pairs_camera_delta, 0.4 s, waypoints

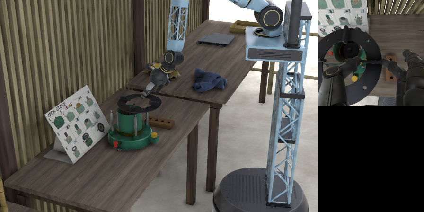R -68 -72 2828, -53 68 51, 40 -33 86, 54, tips 0 -40 176, 30 95 176, 0 37 177, -30 97 176. Base. Camera 1420, 0 -90 -43

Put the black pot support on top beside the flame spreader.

position x=-47 y=+8 z=+12 rotation rx=-1.2 ry=-0.5 rz=+0.9 grip=-15 thumb thumb_x=+0 thumb_y=+25 thumb_z=-7 index index_x=+0 index_y=+0 index_z=+0 middle middle_x=+0 middle_y=-37 middle_z=-12 ring ring_x=+0 ring_y=+0 ring_z=+0 | base forward=+0 left=+0 turn_left=+0.0
